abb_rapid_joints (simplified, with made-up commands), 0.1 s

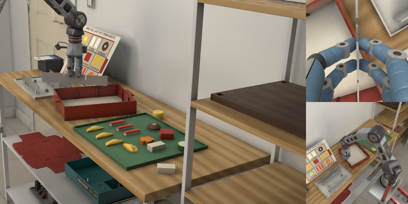R joints -11 24 109 2 49 -44, 801 100 122, -2 2 -100, 59 81 0, 0, tips 18 -5 146, 18 7 146, -18 7 146, -18 -6 145. Torso joints 345. Base. Camera -39 -1715 657, 55 78 -31, 82 -57 4
MoveAbsJ [-10.7,23.8,108.7,1.7,48.6,-44.5], v10, fine, tool0;
g_MoveTo 0.0;
Set_thumb [18.4,-5.1,146.0];
Set_index [18.4,6.9,146.1];
Set_middle [-18.4,6.6,145.7];
Set_ring [-18.4,-5.5,145.2];
Set_torso [345.4];
Set_base [0.0,0.0,0.0];

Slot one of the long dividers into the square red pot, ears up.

MoveAbsJ [-5.9,24.7,107.2,0.9,49.9,-58.7], v300, fine, tool0;
Set_thumb [18.4,24.8,125.5];
Set_index [18.4,-34.5,113.4];
Set_middle [-18.4,-32.4,115.7];
Set_ring [-18.4,32.4,116.3];
